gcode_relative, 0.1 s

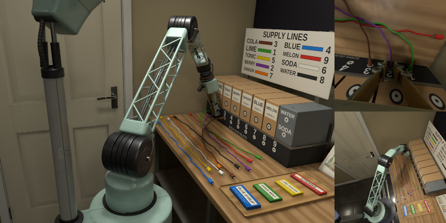R 720 -733 72, 0 -34 -94, 100 0 0, 25. Base. Camera -791 156 638, 89 -32 -32, -33 -94 2

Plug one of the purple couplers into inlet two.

G91 G1 X0.0 Y0.0 Z0.0 A0.0 B0.0 C0.0 S24.9
